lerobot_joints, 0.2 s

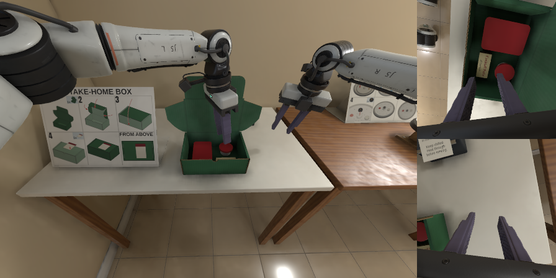R joints 105 39 -99 71 -82 82 -131, 614 -260 126, 21 7 -98, -28 -95 -12, 46. L joints 113 5 -107 65 -59 79 -12, 530 -29 146, 4 -15 -99, 92 39 -3, 42. Torso joints 305. Base. Head 3 40. Camera 155 4 444, 76 4 -64, 5 -100 0
{"right_j1.pos": 105.1, "right_j2.pos": 38.7, "right_j3.pos": -99.0, "right_j4.pos": 71.4, "right_j5.pos": -82.3, "right_j6.pos": 82.0, "right_j7.pos": -130.8, "right_grip.pos": 36, "left_j1.pos": 113.3, "left_j2.pos": 5.0, "left_j3.pos": -107.2, "left_j4.pos": 65.1, "left_j5.pos": -59.5, "left_j6.pos": 78.7, "left_j7.pos": -11.5, "left_grip.pos": 33, "t1.pos": 305.2, "forward.pos": 0.0, "left.pos": 0.0, "turn_left.pos": 0.0, "pan.pos": 2.9, "tilt.pos": 40.1}

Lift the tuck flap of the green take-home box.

{"right_j1.pos": 107.2, "right_j2.pos": 34.2, "right_j3.pos": -97.0, "right_j4.pos": 63.7, "right_j5.pos": -78.8, "right_j6.pos": 85.5, "right_j7.pos": -116.5, "right_grip.pos": 29, "left_j1.pos": 114.7, "left_j2.pos": 13.7, "left_j3.pos": -107.1, "left_j4.pos": 73.7, "left_j5.pos": -58.4, "left_j6.pos": 71.5, "left_j7.pos": 3.4, "left_grip.pos": 32, "t1.pos": 305.2, "forward.pos": 0.1, "left.pos": -0.1, "turn_left.pos": 0.0, "pan.pos": 2.8, "tilt.pos": 40.1}
